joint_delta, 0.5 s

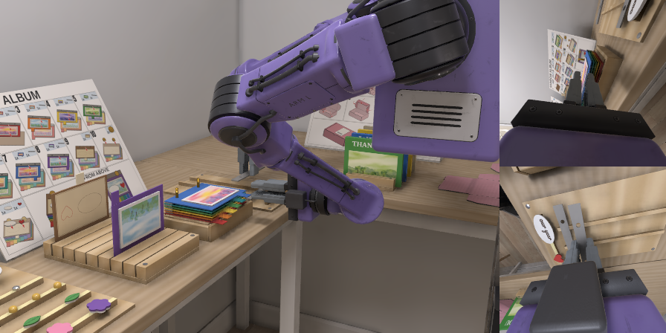R joints 98 55 59 105 -70 -77 -13, 480 -256 34, 0 0 -100, 100 -10 0, 17. L joints 69 -11 46 97 -129 -150 -80, 390 -86 44, 99 -10 -5, -5 1 -100, 12. Torso joints 805. Base. Camera -8 974 400, 35 -90 -26, -93 -37 1

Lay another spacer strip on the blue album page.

R537495527514558435532483 L647663674739596721418503 T501 B500500500
